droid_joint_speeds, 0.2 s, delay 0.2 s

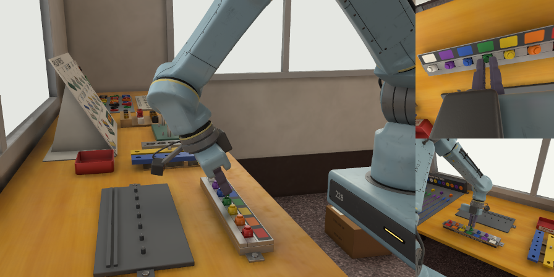R joints -30 47 -41 113 10 72 131, 450 4 52, -43 0 -90, 1 100 0, 8. Torso joints 450. Base. Camera 626 693 321, -20 -95 -24, -98 21 -1

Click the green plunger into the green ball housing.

[-0.01, 0.02, 0.00, 0.03, 0.06, -0.11, -0.01, 0.99, 0.000, 0.000, 0.000, 0.00]
